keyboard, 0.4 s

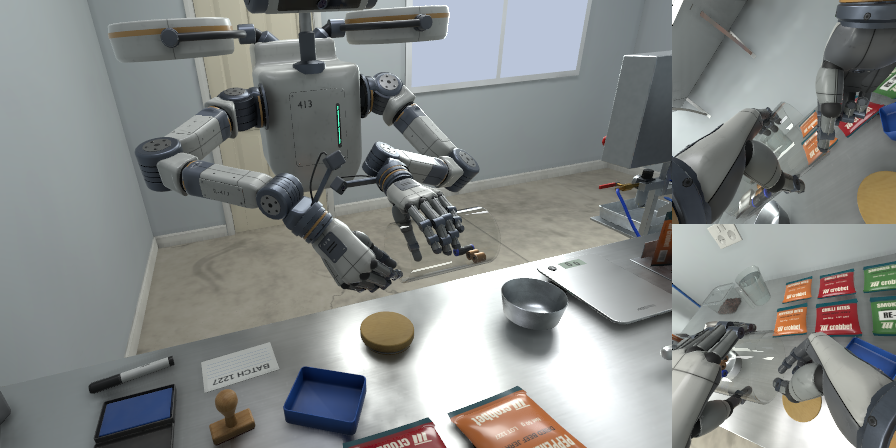R 73 362 588, 70 60 39, 28 27 -92, 1, tips 15 35 124, 16 58 125, 6 43 74, -10 40 66, -22 39 60. L 131 340 601, 27 82 -50, -17 55 82, 94, tips 15 3 124, 21 -109 120, 4 -103 126, -12 -104 123, -28 -105 101. Camera 526, -3 42 91, 100 6 0

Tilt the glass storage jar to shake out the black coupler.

R> z2 L> a8 r14 s2 i4 l13 x15
